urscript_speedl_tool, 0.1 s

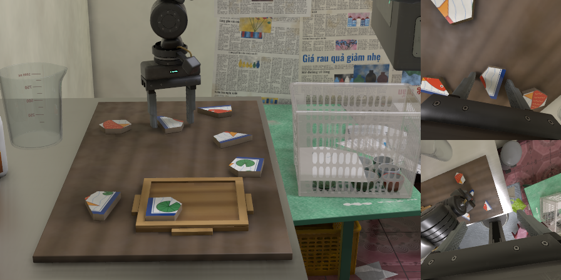R -46 173 1466, 0 100 0, 10 0 100, 110. L -81 485 1338, 0 100 0, -95 0 -32, 66. Base. Camera 1426, 0 37 93, 100 1 0

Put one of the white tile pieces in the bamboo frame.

speedl(in_tool([0.000, 0.000, 0.000, 0.00, 0.00, 0.00]), a=5) # right
rq_move(0) # right
speedl(in_tool([-0.001, 0.002, 0.004, 0.00, 0.00, 0.00]), a=5) # left
rq_move(196) # left
set_base([0.000, 0.000, 0.00])
